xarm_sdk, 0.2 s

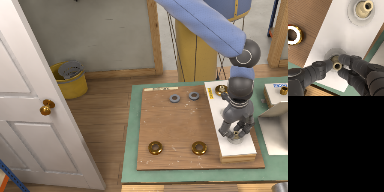R 833 -420 989, -2 7 -100, 0 100 7, 10, tips 0 -18 177, 15 14 178, -15 14 178. Base. Camera 1328 -889 1880, -68 19 -71, 39 91 -13
arm.set_servo_cartesian([833.1, -419.9, 989.4, 176.2, -0.9, 179.9])
arm.set_gripper_position(55)
arm.move_thumb(0.0, -18.2, 176.8)
arm.move_index(15.2, 14.1, 178.2)
arm.move_middle(-15.2, 14.4, 178.0)
base.move(0.0, 0.0, 0.0)

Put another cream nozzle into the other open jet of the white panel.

arm.set_servo_cartesian([833.2, -419.8, 989.6, 176.2, -0.9, 179.9])
arm.set_gripper_position(158)
arm.move_thumb(0.0, -28.7, 176.9)
arm.move_index(15.2, 27.1, 178.2)
arm.move_middle(-15.2, 26.9, 178.0)
